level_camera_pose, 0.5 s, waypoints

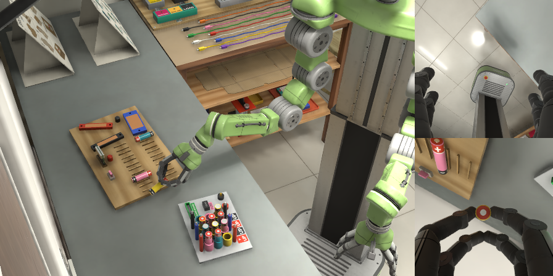R -151 1305 1153, -68 67 -29, 67 42 -61, 14, tips 19 -16 147, 18 15 147, -18 5 144, -18 -6 143. L 418 1254 820, 0 100 0, -93 0 36, 126, tips 18 74 147, 18 -74 147, -18 -74 147, -18 74 147. Base. Camera 1415, -1 70 72, 100 1 0
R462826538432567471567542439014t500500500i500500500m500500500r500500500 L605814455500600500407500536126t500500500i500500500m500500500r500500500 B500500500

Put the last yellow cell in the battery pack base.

R472816506442582497580557518000t500520491i500471485m500481490r500519490
